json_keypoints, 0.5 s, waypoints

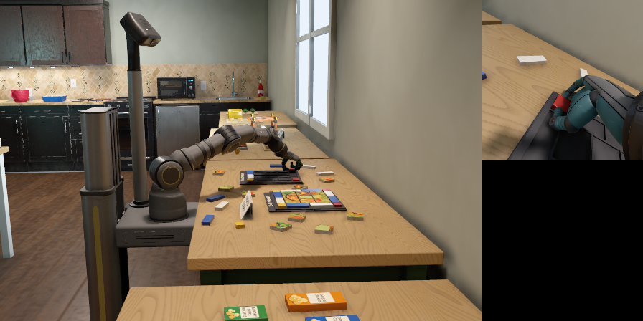R 563 451 13, 2 38 -93, 100 -6 0, 12, tips 15 23 90, 14 57 92, 5 38 53. Base. Camera 256 -1680 476, 4 98 -19, 100 -4 -1
{"arm": {"points": [560.1, 405.9, 124.6, 546.5, 451.9, 13.5, 578.6, 450.1, 13.4], "thumb": [14.7, 22.6, 89.9], "index": [14.2, 57.1, 91.5], "middle": [5.5, 37.5, 52.8]}, "base": [0.0, 0.0, 0.000]}

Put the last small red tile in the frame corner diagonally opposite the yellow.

{"arm": {"points": [560.1, 405.9, 127.0, 545.4, 451.9, 15.8, 579.7, 450.0, 15.8], "thumb": [14.7, 20.5, 89.9], "index": [14.2, 58.1, 91.5], "middle": [5.5, 37.6, 52.7]}}
